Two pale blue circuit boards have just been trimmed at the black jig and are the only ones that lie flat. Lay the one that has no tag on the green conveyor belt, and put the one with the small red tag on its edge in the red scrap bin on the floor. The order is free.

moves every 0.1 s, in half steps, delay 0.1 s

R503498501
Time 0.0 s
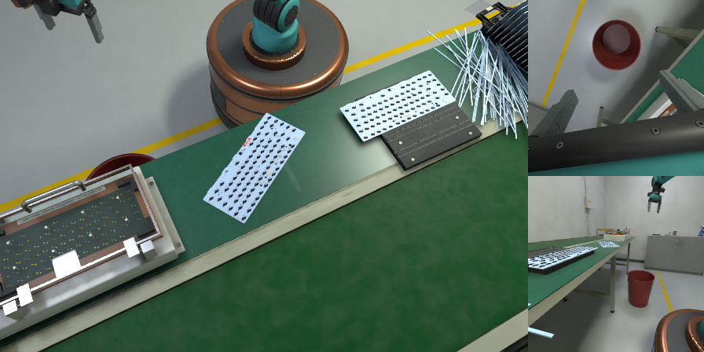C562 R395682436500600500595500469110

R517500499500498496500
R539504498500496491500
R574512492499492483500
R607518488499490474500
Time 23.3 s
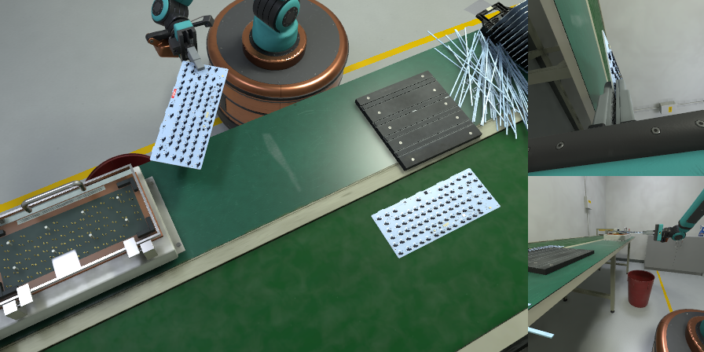C562 R456724453543502410505400500003

R385518593506520499500
R382538583514526498500
R381564562522530494500
R384584540530532493500
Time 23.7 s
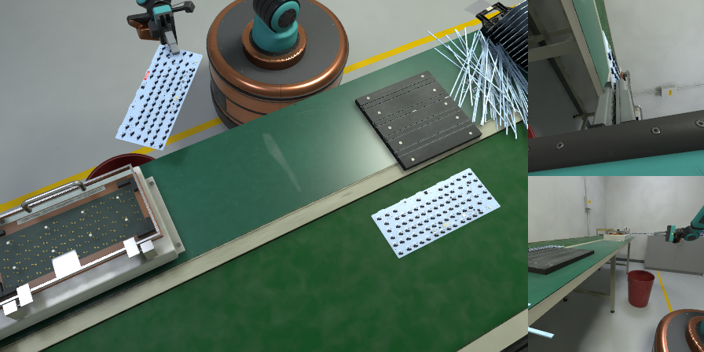C562 R438729466532507406503400493003

R391602511537528489500
R399612487543522489500
R407616466547514487500
R413616450547508487500
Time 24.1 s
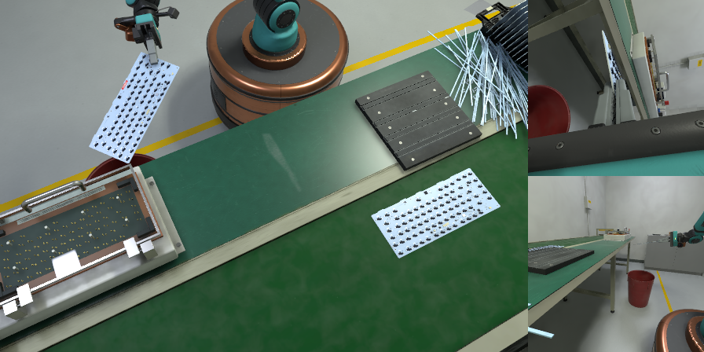C562 R421746466521527406494404471003

R420612436546502485500
R422608428546496485500
R426602422545490488500
R428596416545484488500
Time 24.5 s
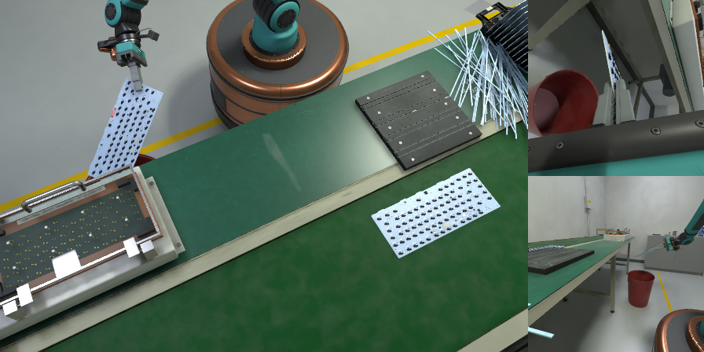C562 R409764455525549416487416447003

R431590413544480491500
R434584414542478491500
R444568427534480493500
R459550444524484495500
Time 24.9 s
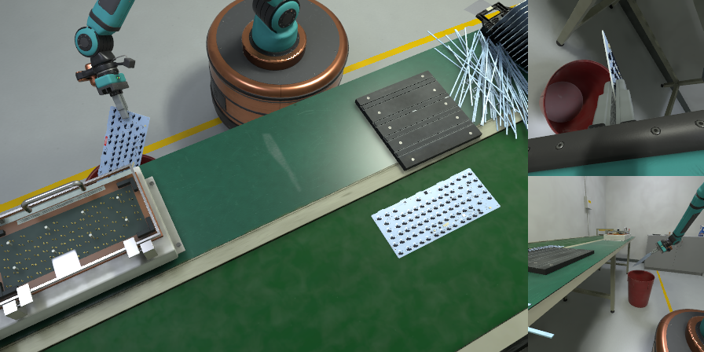C562 R398778442538565434490432427003

R476528467514490498500
hold
R497502495
hold
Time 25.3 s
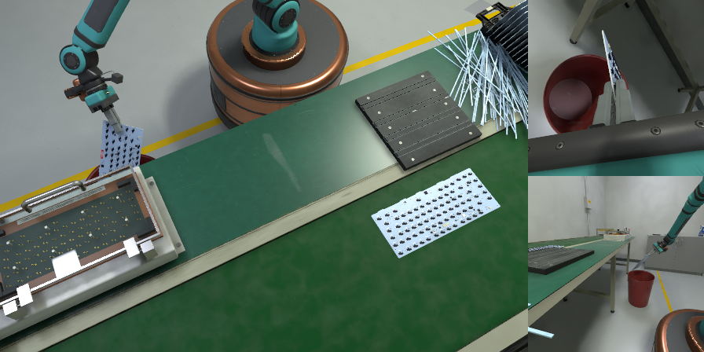C562 R395782438541569440493437423003

R500496500498500501500
hold
R500500500
R503520497503500501500
R503546492509502500500
R507584486518502501500
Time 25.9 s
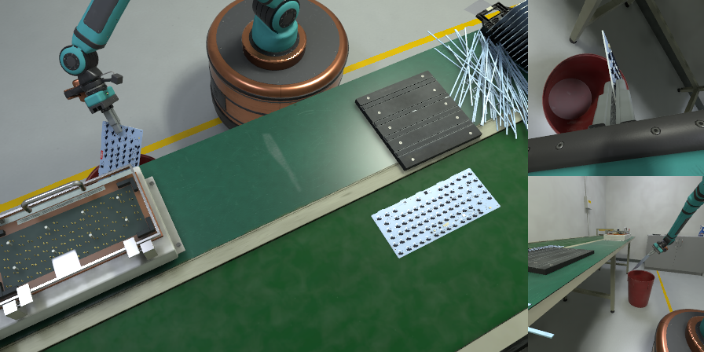C562 R395783437541569441493437422003

R509616481524504500500
R510638478527504501500
R511646475529506502500
R509646476529506502500
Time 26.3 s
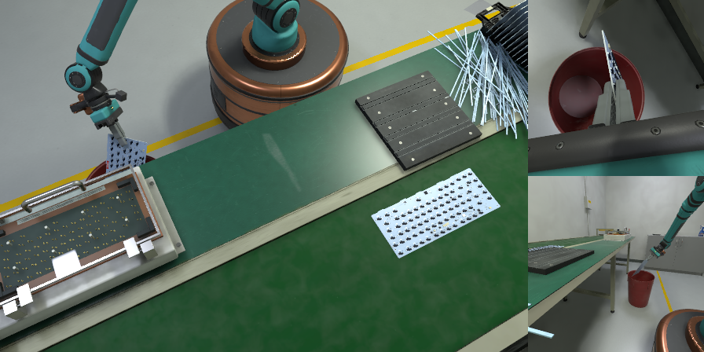C562 R395802434540576449491448415003

R511646475529506502500
R509648476529506502500
R509648476529506502500
R509648476529504502500
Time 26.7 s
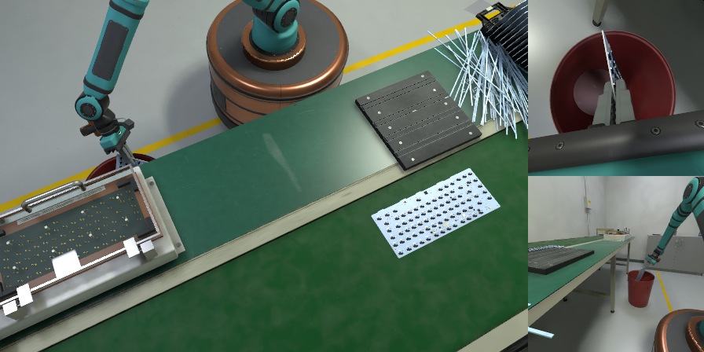C562 R397825430538584462489463408003

R510646478531504501500
R510644478529504502500
R510638478529506502500
R509622481525506502500
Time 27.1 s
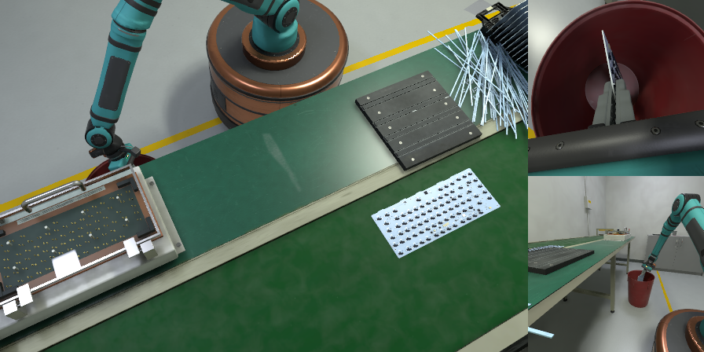C562 R398849427537590476487479403003

R508602483521504501500
R506576489516502501500
R505552491510502502500
R502530495
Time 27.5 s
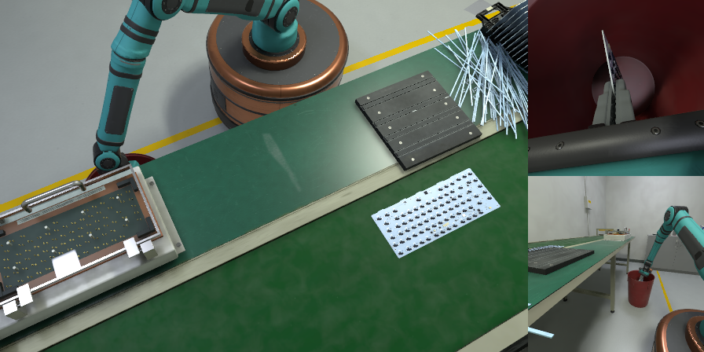C562 R399866424536592486484491402003

R501512497
R500502500
R501498502502500499500
hold
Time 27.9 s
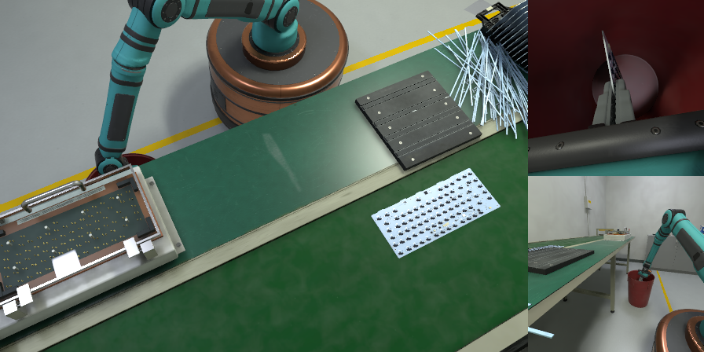C562 R399869423536592487484492402003

hold
R500496500
R500496500500500500540
R502496499500500500540
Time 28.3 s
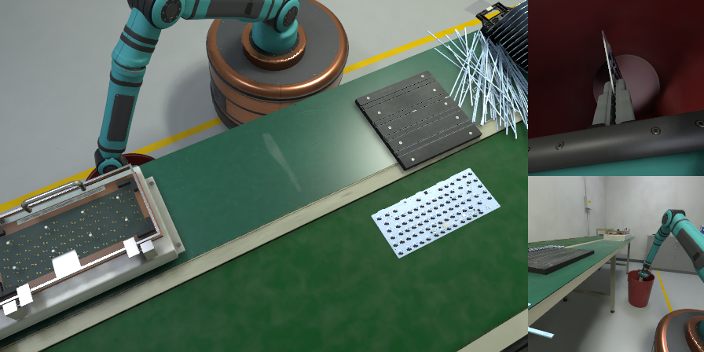C562 R399869424536592488484493402003

R502496499500500500540
R502498499500500500540
R500498500500500500540
R500498500500500500538
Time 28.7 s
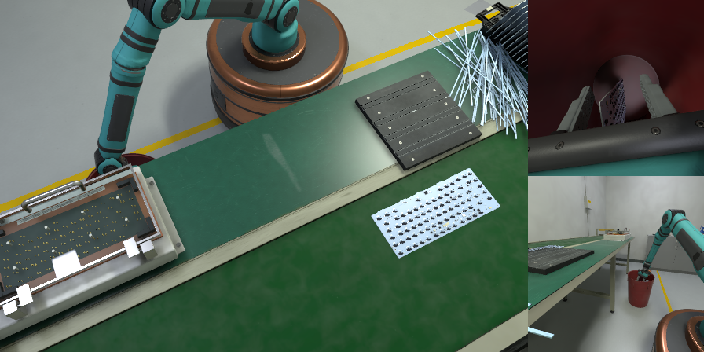C562 R399869423536592488484493402082

hold
hold
R501494502
R499476503
R500454504
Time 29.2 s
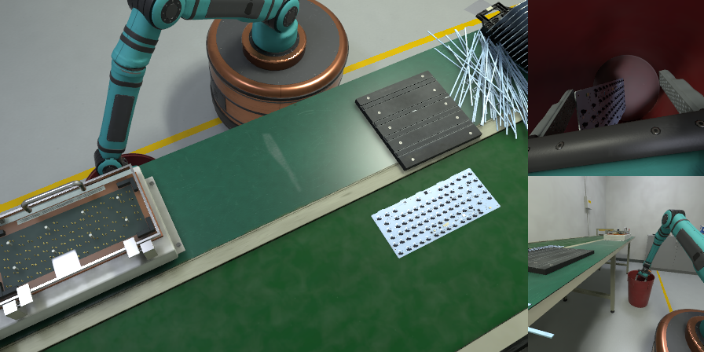C562 R399869423536592488484493402110

R498424505
R497404508
R496390511
R496390511
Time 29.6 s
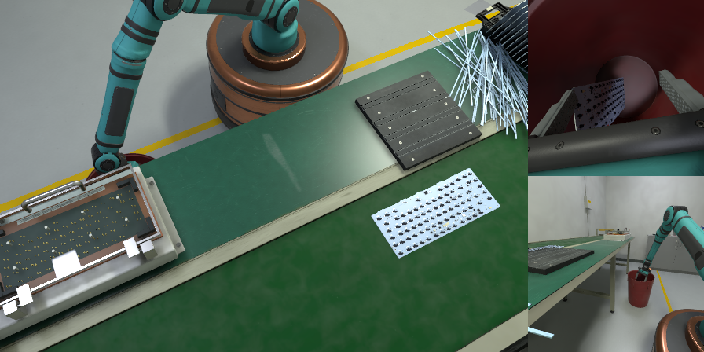C562 R399858424536592488484493402110

R498402510
R498422505
R500450504
hold
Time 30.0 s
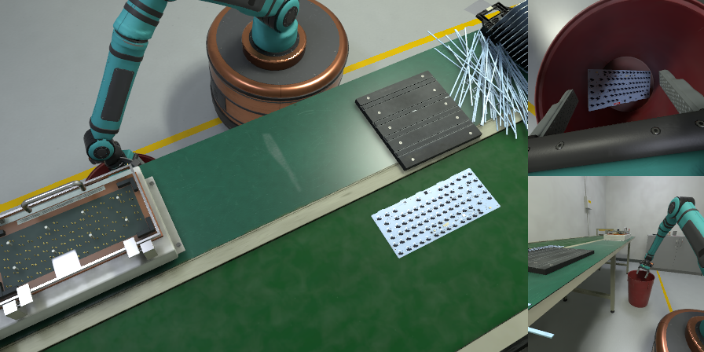C562 R398843426536592488484493402110

hold
hold
hold
hold
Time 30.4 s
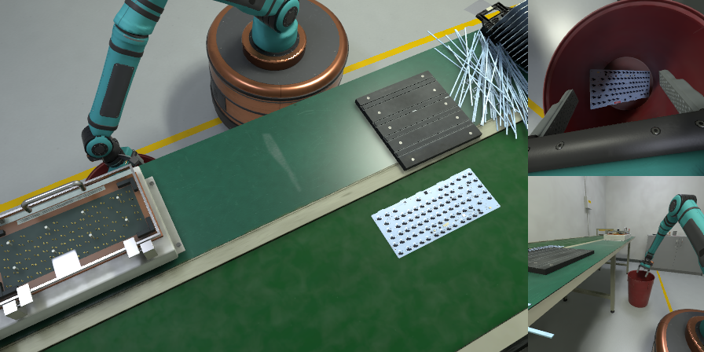C562 R398841426536592488484493402110

hold
hold
hold
hold
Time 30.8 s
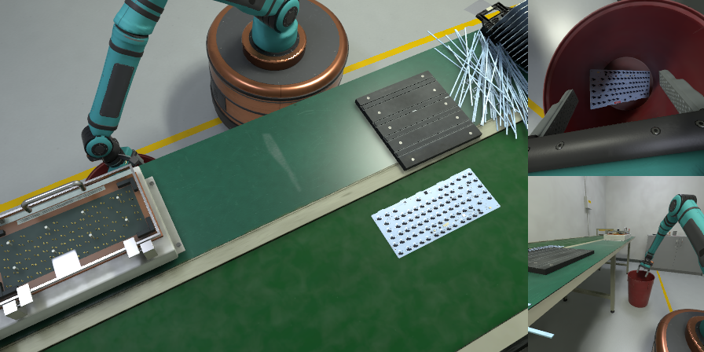C562 R398841426536592488484493402110

hold
hold
hold
hold
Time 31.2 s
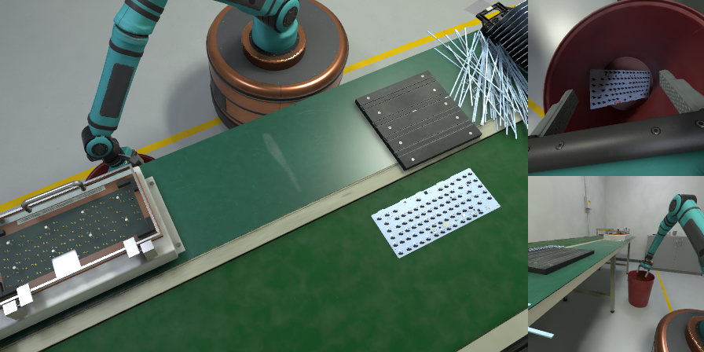C562 R398841426536592488484493402110

done
